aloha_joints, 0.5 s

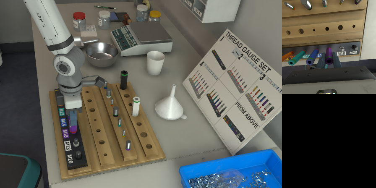R joints 10 36 120 0 24 -32, 503 -81 96, 0 0 -100, 37 -93 0, 21. Torso joints 518. Base. Camera 694 -756 782, 2 77 -63, 99 6 10
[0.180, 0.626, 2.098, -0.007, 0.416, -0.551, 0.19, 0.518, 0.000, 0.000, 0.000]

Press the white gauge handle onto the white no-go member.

[0.183, 0.625, 2.097, -0.006, 0.418, -0.554, 0.34, 0.518, 0.000, 0.000, 0.000]
